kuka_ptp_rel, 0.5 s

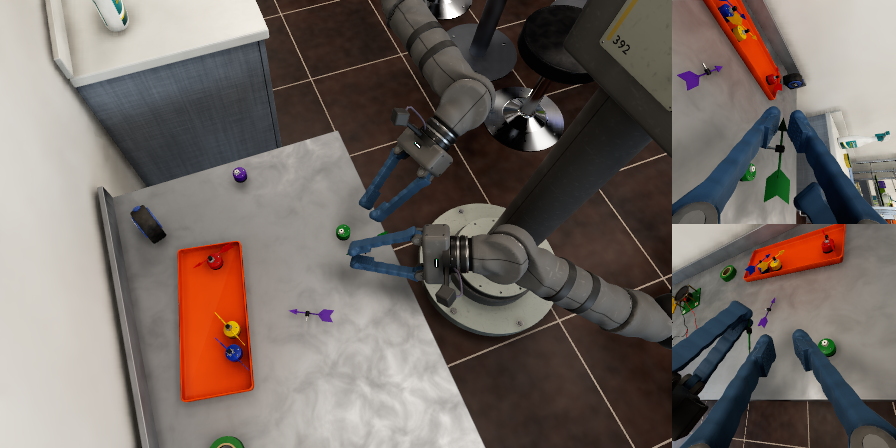R joints 70 35 -92 122 39 -89 -49, 581 -42 138, 81 20 -56, 3 -95 -30, 22. L joints 26 25 -41 106 24 -41 -87, 651 28 135, 82 -52 -26, -9 -56 82, 10. Camera 828 273 884, -21 -38 -90, -89 45 1

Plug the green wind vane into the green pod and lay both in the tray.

R: PTP_REL {A1 0.83, A2 3.35, A3 0.62, A4 3.08, A5 -3.03, A6 8.55, A7 -3.06}
L: PTP_REL {A1 -3.80, A2 -8.93, A3 5.19, A4 1.25, A5 -5.27, A6 -6.46, A7 6.54}
L: GRIP(7.7)
